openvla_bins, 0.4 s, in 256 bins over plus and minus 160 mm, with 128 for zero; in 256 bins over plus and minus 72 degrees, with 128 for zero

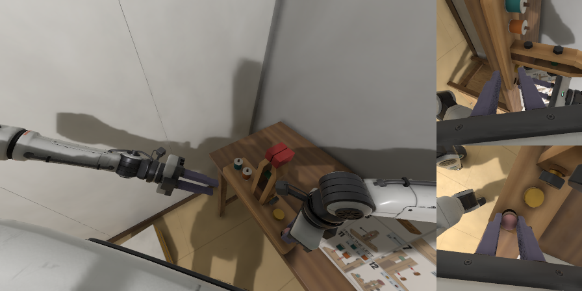R 211 259 440, 0 68 73, 66 -55 51, 28. L -21 140 499, 90 33 29, 44 -77 -46, 33. Base. Head 15 47. Camera 563, 0 -68 -73

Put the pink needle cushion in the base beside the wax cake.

127 130 131 128 128 128 2 128 128 128 128 128 128 66 128 128 128 128 128
